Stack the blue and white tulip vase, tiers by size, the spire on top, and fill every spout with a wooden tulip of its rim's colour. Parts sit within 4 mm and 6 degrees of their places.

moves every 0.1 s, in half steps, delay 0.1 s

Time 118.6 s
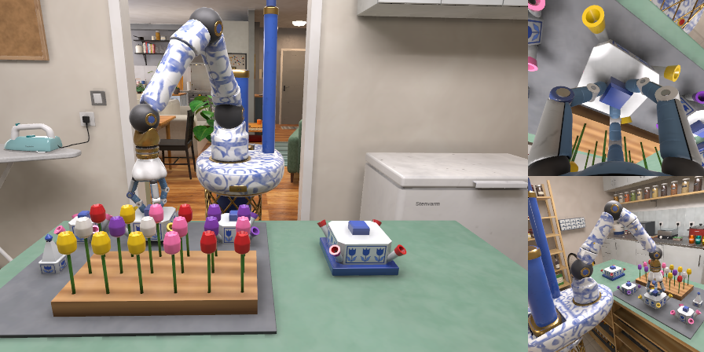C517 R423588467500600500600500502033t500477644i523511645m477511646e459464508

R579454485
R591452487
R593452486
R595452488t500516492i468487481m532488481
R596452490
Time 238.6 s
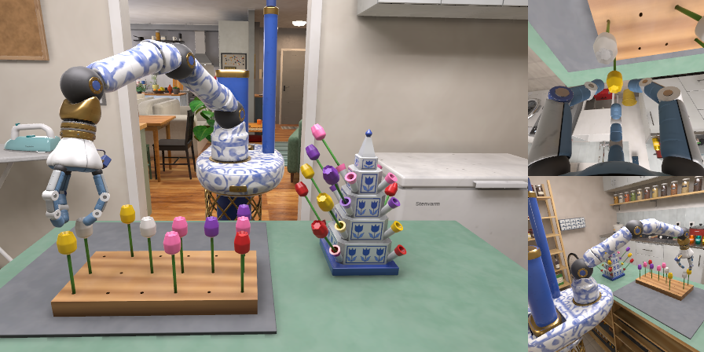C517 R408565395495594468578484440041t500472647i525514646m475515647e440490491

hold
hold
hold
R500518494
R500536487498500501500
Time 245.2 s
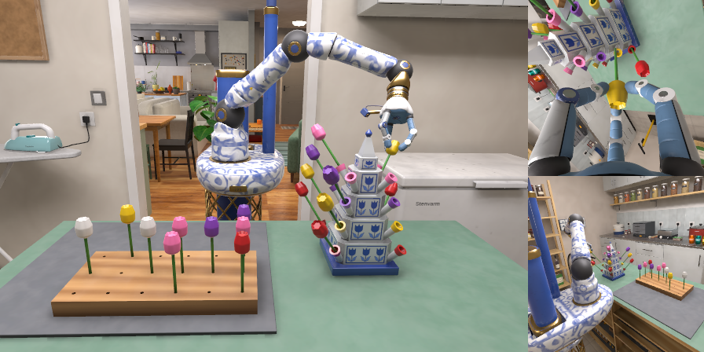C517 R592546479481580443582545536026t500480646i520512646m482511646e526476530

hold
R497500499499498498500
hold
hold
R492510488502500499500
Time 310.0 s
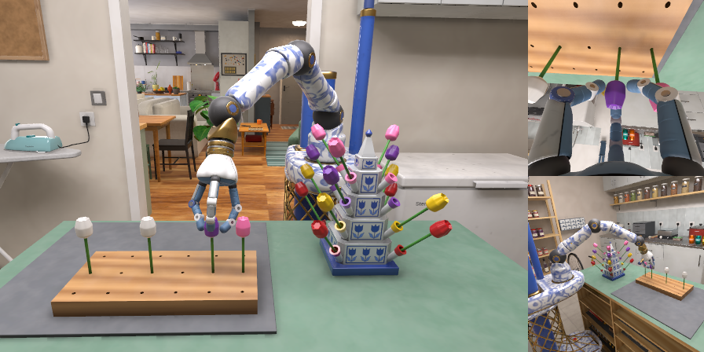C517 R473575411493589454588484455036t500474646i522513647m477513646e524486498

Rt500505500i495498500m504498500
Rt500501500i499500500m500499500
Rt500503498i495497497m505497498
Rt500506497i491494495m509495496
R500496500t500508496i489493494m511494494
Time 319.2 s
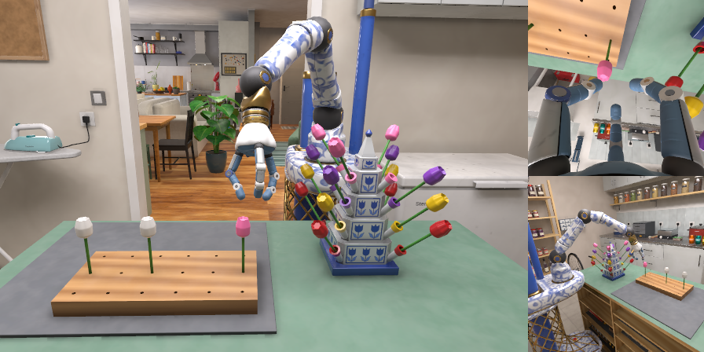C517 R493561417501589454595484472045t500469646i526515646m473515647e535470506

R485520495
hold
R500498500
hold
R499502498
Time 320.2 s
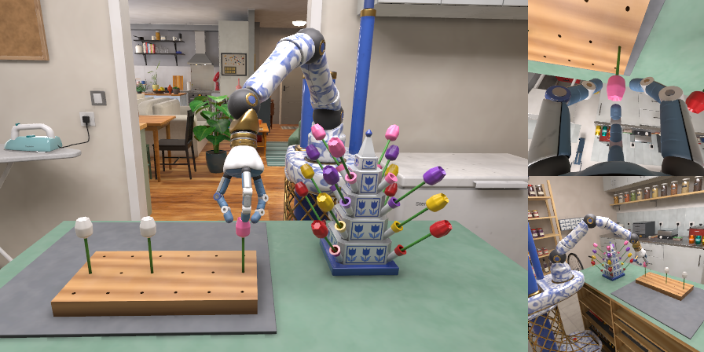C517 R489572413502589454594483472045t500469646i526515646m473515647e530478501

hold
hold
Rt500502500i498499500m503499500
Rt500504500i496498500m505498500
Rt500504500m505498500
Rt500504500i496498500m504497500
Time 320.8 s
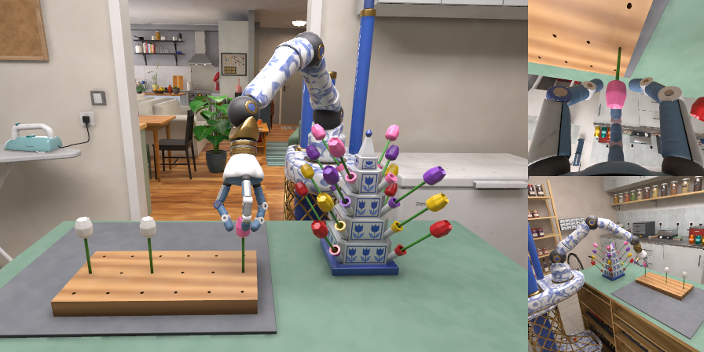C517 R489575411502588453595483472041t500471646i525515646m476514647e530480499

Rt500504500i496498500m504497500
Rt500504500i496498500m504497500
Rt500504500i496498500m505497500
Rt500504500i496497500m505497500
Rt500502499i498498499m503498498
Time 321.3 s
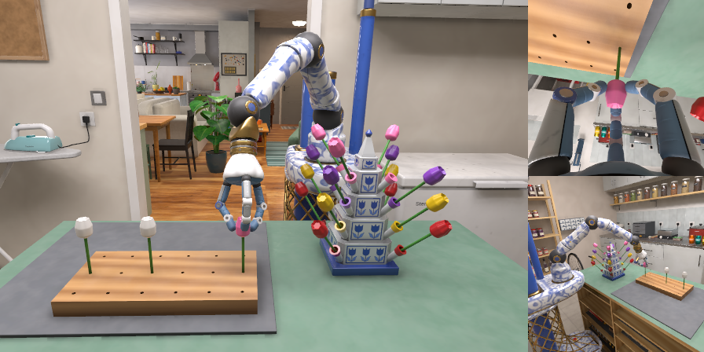C517 R489575411502588453595483472029t500477647i520512647m481511647e530480499

Rt500505498i494496497m507496496
Rt500508496i489494494m511494493
Rm511494495
R500496500m510494495
R500478500
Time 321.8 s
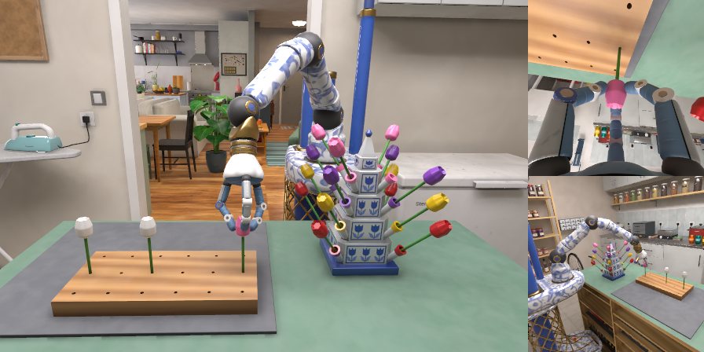C517 R489575411502589454595483472027t500478646i519511646m483510646e530480499

R500456500
R501432502
R503414501
R516414503
R532422506501498502500
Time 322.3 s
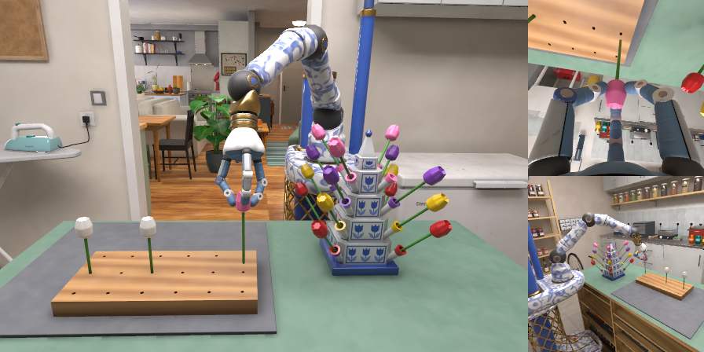C517 R490558411502588453595483472027t500478646i519511646m483510646e532475503

R553426513506496504500
R571424520508496506500
R578422523512494509500
R578422523512494511500
R578424522515494512500
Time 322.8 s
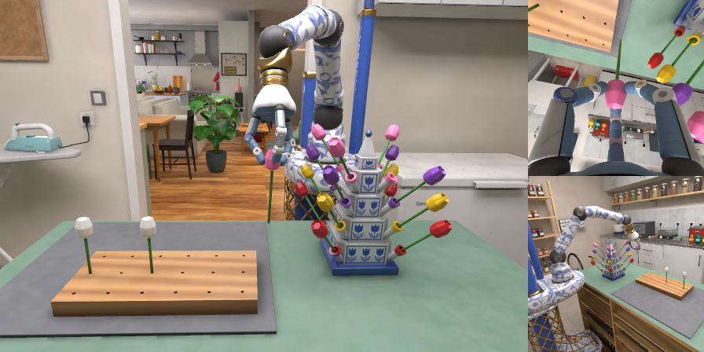C517 R506537416498591459596491475027t500478646i519511646m483510646e545464511

R577422520517494513500e553482519
R580422516518496515500
R584426515518496515500t500508497i491494496m510495496
R589432511518496515500
R595442505518496515500
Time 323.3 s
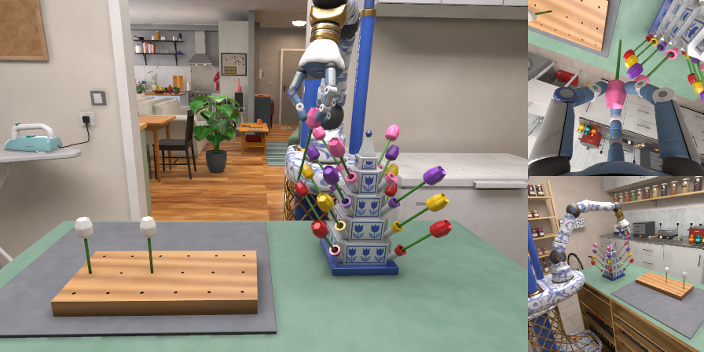C517 R528516421487595472598507479027t500478646i519511646m483510646e558458517

R603458498518498515500
R611470495515498514500
R613486490513500512500
R612500488510500511500
R611514484510500509500
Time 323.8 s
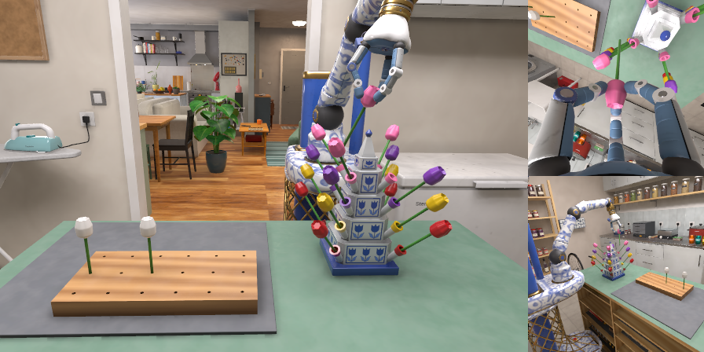C517 R556508420475596485596522482027t500478646i519511646m483510646e570463511

R609522485506502506500
R605530484504502505500
R597536487503500503500
R573536491503500501500
R545530495
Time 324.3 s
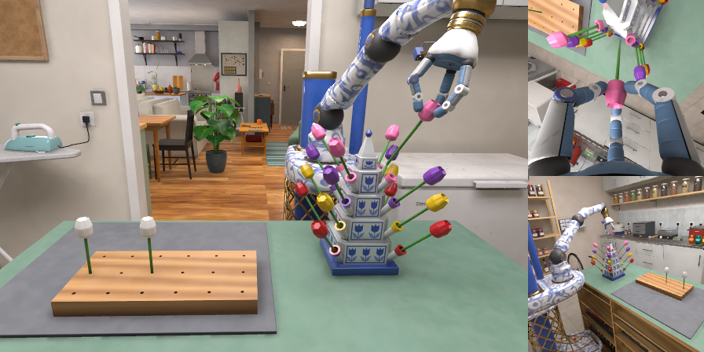C517 R584515416469595490594529482027t500478646i519511646m483510646e583476500

R521516499
hold
Rm509494496
R498500501
hold
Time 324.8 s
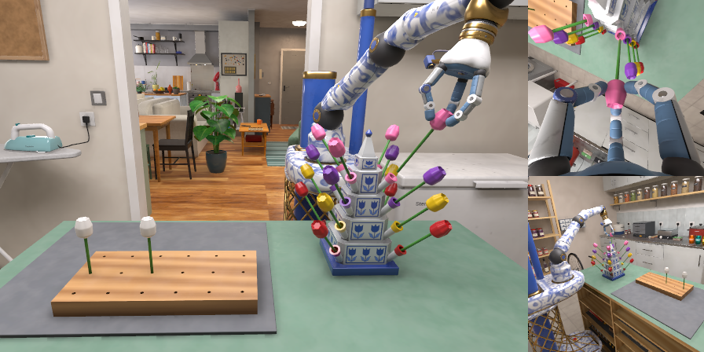C517 R588518416469595490594529482027t500478646i519511646m483510646e586479498

hold
R496514501504500505500
R495532504509502507500
R494542506510502509500
R490542508508500510500
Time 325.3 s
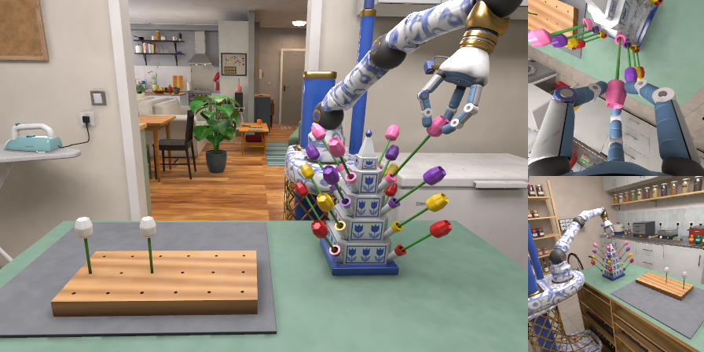C517 R587523417466594495593533483027t500478646i519511646m483510646e587481497

R489540510507500508500
R490534508506500506500
R495520504
R499506503e510502503
hold
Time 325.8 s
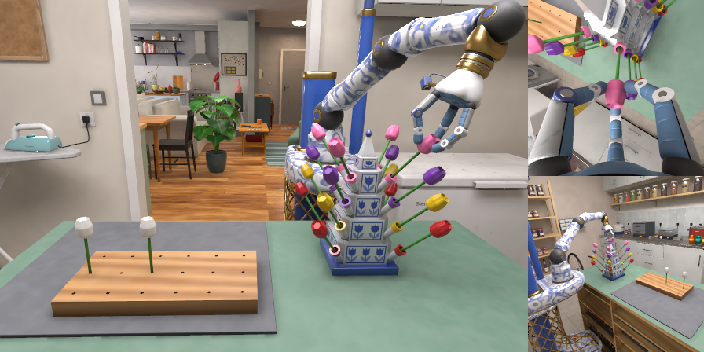C517 R585531419460592499591539485027t500478646i519511646m483510646e589481498

hold
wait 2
R500500500t500507497i492495496m507495496
R500502500t500503499i496498499m503498499
Rt500499500i501500500m499500500
R500498500t500499500i501500500m499501500
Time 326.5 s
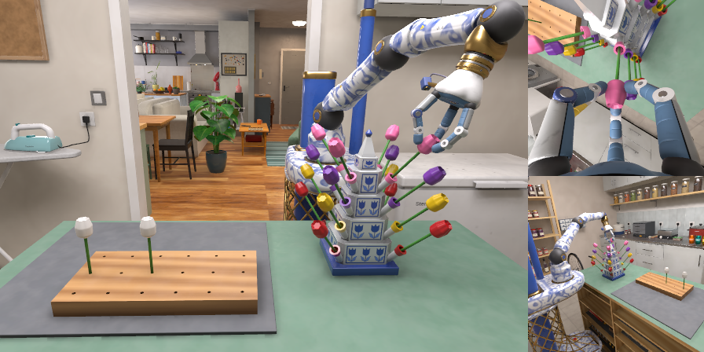C517 R585531419461592499591539485027t500478646i519511646m482510646e590481498

R507482502t500498500i502501500m499501500
R513464502t500498500i502501500m498501500
R517452507t500496500i504502500m496502500
R514448516t500498500i502501500m496502500
R509442539t500493500i506504500m492505500
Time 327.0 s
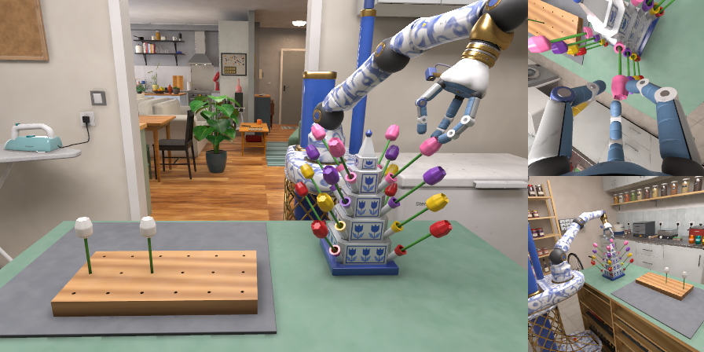C517 R588525419461592499591539485034t500474646i522513646m480512647e590483497

R503438558t500489500i510506500m489507500
R500446555
R499462539
R500482519i502501500
hold
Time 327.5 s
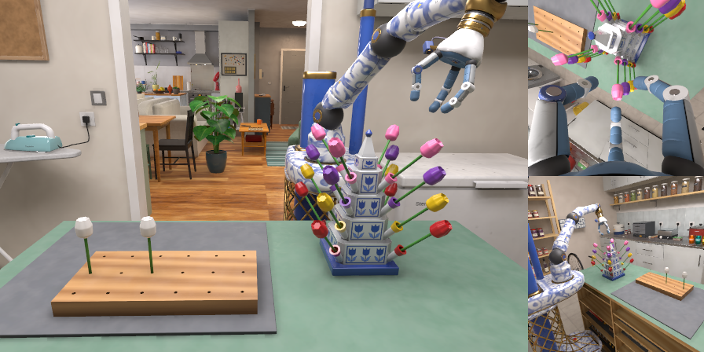C517 R589511431461592499591539485059t500462646i532519647m468519647e589472507

hold
hold
R498500501
hold
hold
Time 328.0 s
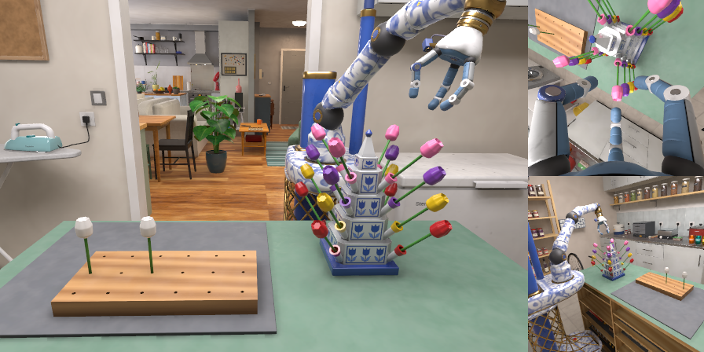C517 R589510432461592499591539485060t500462646i533519647m467519647e589471508

hold
hold
hold
hold
hold
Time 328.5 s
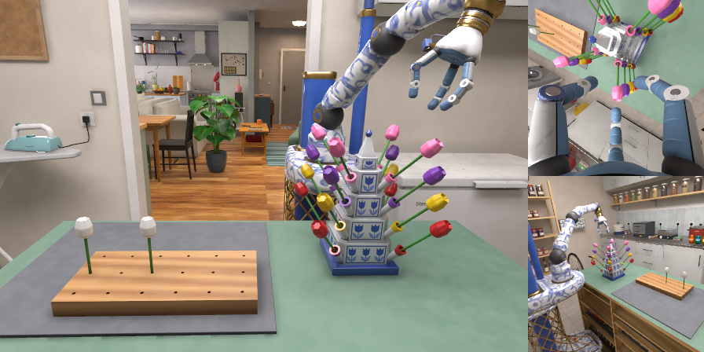C517 R589510432460592499591539485060t500462646i533519647m467519647e589471508

hold
hold
hold
hold
hold
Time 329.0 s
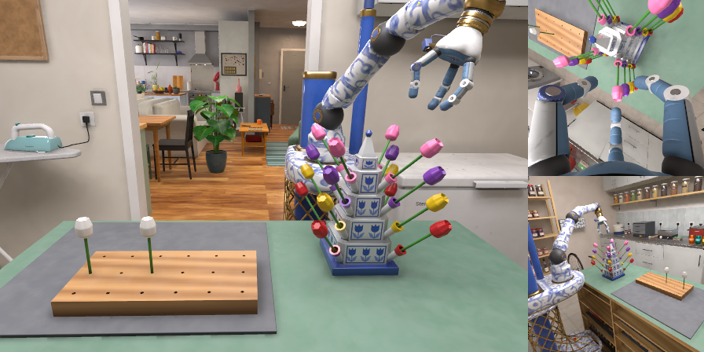C517 R589510432460592499591539485060t500462646i533519647m467519647e589471508

done
